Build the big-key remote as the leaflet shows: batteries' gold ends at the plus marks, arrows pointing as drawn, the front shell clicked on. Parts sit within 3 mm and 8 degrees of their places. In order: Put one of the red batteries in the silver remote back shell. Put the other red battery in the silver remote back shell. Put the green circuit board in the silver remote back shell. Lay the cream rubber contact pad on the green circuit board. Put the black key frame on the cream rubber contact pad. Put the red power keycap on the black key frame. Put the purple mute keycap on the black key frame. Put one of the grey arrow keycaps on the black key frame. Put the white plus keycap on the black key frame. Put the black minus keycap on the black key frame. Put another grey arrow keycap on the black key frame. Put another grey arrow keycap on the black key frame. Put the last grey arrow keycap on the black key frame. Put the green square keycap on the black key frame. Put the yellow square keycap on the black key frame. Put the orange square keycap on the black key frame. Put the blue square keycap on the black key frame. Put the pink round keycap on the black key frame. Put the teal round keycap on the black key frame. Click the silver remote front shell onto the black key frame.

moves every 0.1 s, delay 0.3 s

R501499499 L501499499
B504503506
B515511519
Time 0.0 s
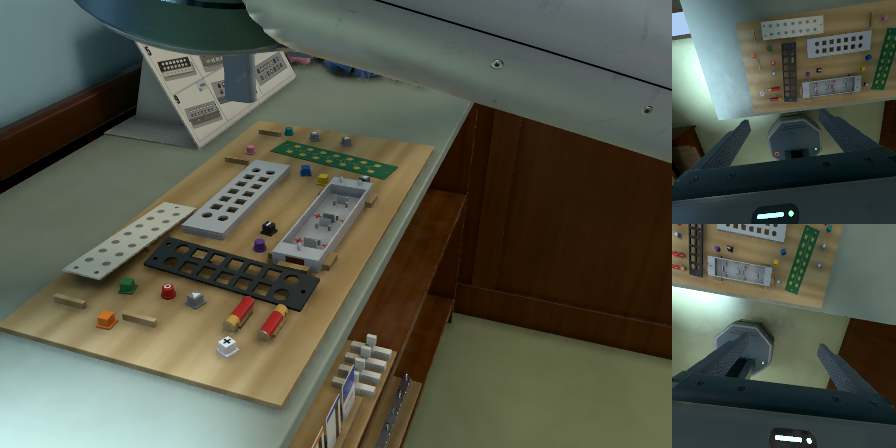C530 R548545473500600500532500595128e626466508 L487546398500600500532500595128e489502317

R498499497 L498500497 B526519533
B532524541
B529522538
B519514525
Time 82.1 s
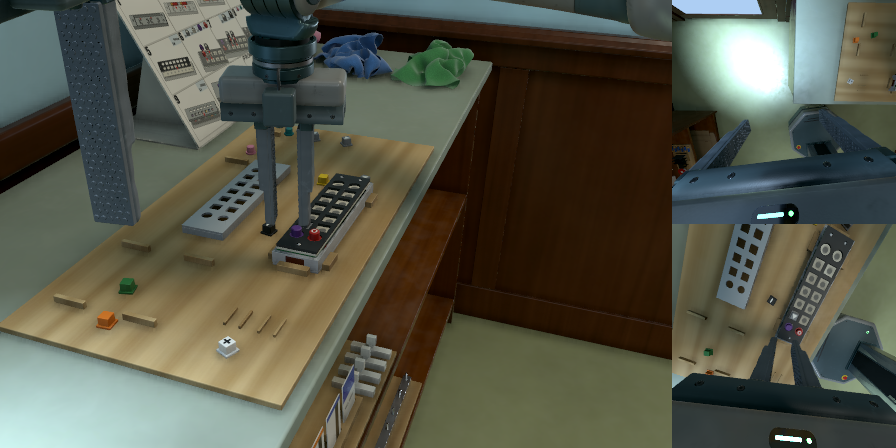C530 R486596417500600500600500500027e532532492 L467545314500600500519500598128e498499238

R481509436499459501500
R485508451499468501500
R490507465499477501500
R495505479499486501500
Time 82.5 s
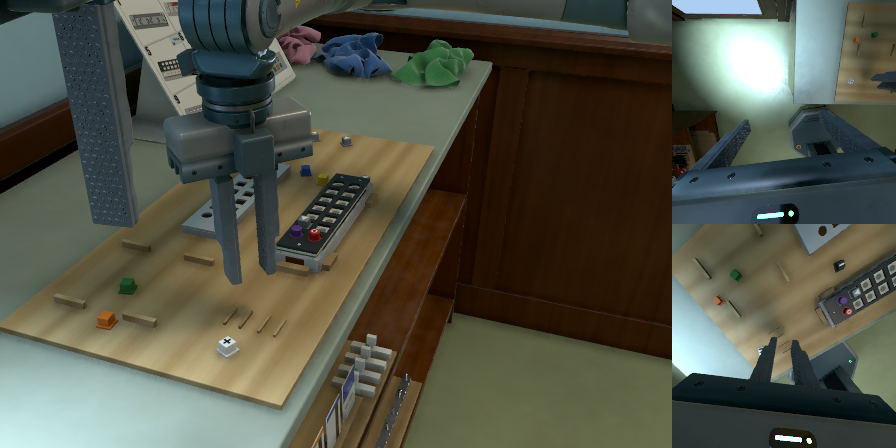C530 R478598392501600500585499553027e515532471 L466545314500600500519500598128e498499238

hold
hold
hold
hold
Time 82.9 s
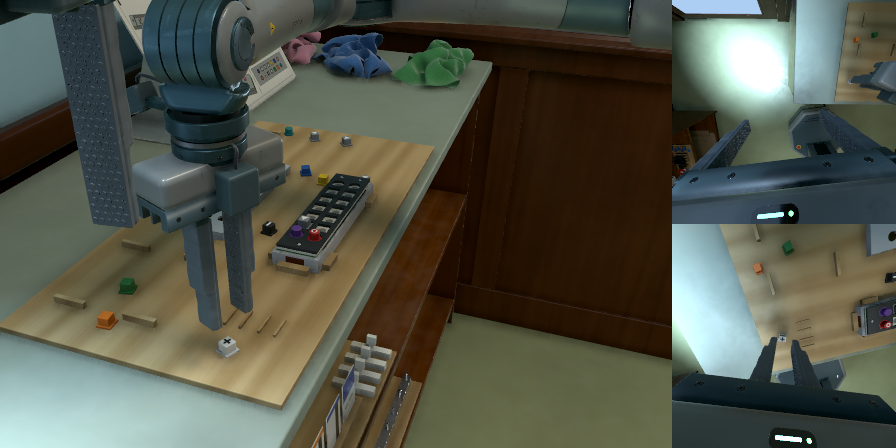C530 R474601380501600500568499573027e508534459 L466545314500600500519500598128e498499238

hold
hold
R501499501
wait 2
R500509502500498500500
R500519502501497500500
R500524502501497500500
R501521501
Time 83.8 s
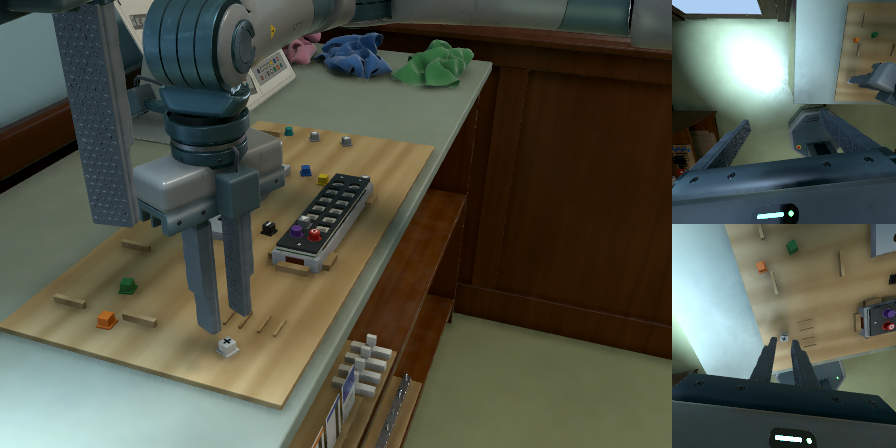C530 R474601380500600500568500574027e508534458 L466545314500600500519500598128e498499238

R501513501
R501508501
hold
R501501500499500500480
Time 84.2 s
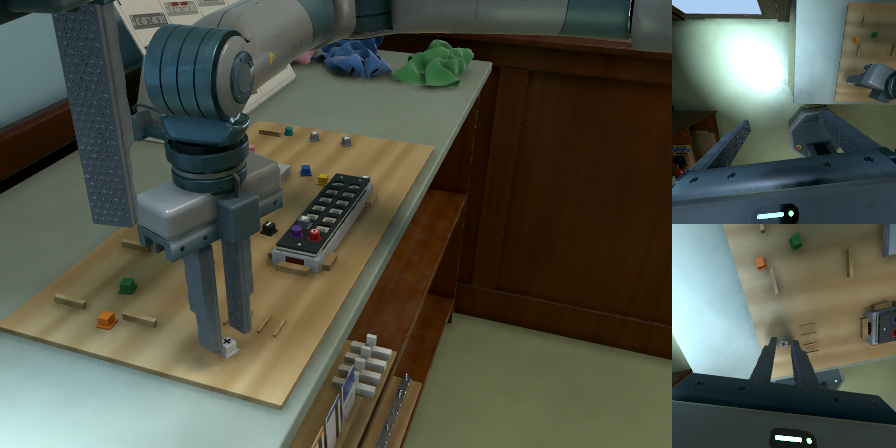C530 R474608380500600501565499576027e508538458 L466545314500600500519500598128e498499238

hold
hold
R501499501
R501498501
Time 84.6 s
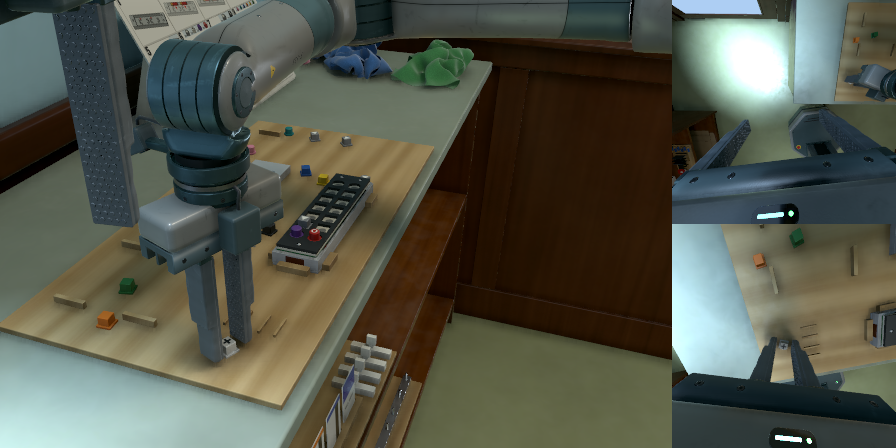C530 R474610380500600500565499576018e508540458 L466545314500600500519500598128e498499238

R501491501
R502483502
R504474508500498501500
R509470517500496500500
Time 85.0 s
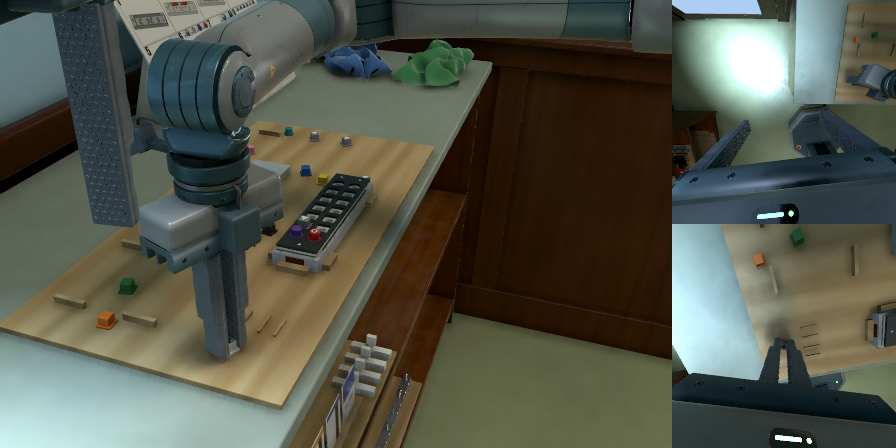C530 R474610380500600500565500576012e508540458 L466545314500600500519500598128e498499238

R516471534500493500500
R523477550500490500500
R529484564500488499500
R532489571501486499500e542492562
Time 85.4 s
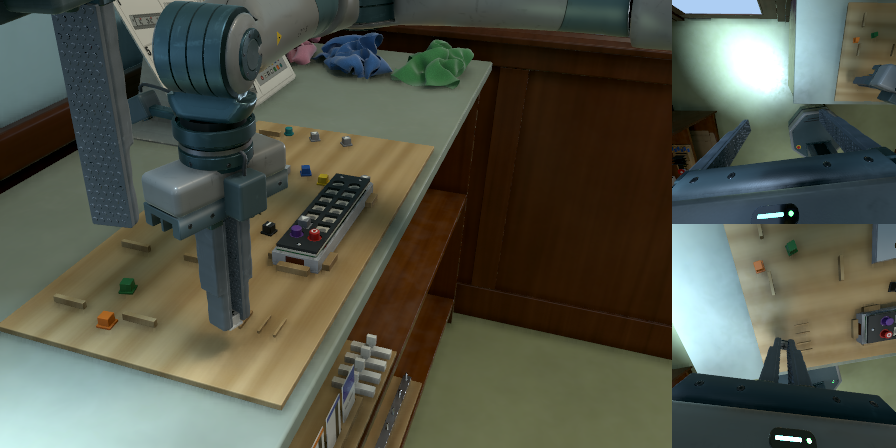C530 R475602384500600500563500578012e509536460 L466545314500600500519500598128e498499238

R534494574501485499500e548493562
R535497574501485499500
R532501566500487499500
R526502556500489499500
